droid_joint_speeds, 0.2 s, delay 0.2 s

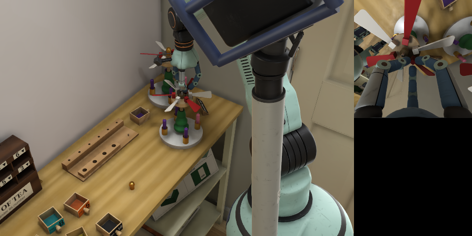R joints 30 22 101 3 55 39, 395 -238 979, -8 2 -100, 32 -95 -4, 13, tips 0 -15 145, 13 6 145, -14 7 146. Torso joints 271. Base. Camera -197 725 1815, 41 -63 -65, -83 -55 1

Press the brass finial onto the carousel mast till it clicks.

[-0.28, -0.26, 0.22, -0.03, 0.02, -0.01, 0.80, 0.000, -0.007, 0.003, 0.006, 0.004, 0.002, 0.000, 0.000, 0.000, 0.000, 0.000, 0.000, 0.00]
